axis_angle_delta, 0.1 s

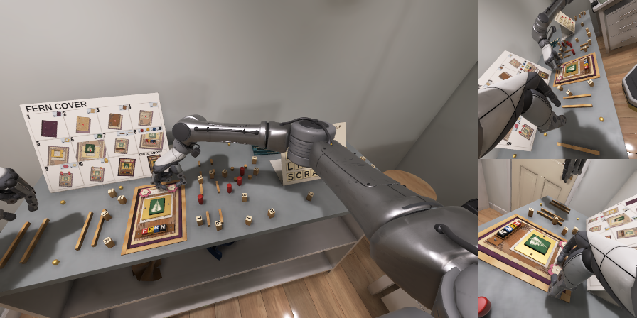R 613 112 22, -19 2 -98, 0 100 2, 16, tips 16 28 122, 18 73 123, 7 47 80, -11 43 71. L 500 421 153, 0 0 -100, -50 87 0, 11, tips 15 -31 134, 17 -69 136, 7 -47 80, -11 -44 71. Base. Head -13 41. Camera 137 -17 540, 73 -17 -66, -23 -97 0

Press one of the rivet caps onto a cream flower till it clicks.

right position: 0.0 0.0 1.2; gripper: 1.6; thumb: 0.0 0.0 0.0; index: 0.0 0.0 0.0; middle: 0.0 0.0 0.0; ring: 0.0 0.0 0.0
left position: 0.0 0.0 0.0; gripper: 1.1; thumb: -0.1 0.0 0.0; index: 0.0 0.0 0.0; middle: -0.1 0.0 0.0; ring: 0.0 0.0 0.0
base: 0.0 0.0 0.0
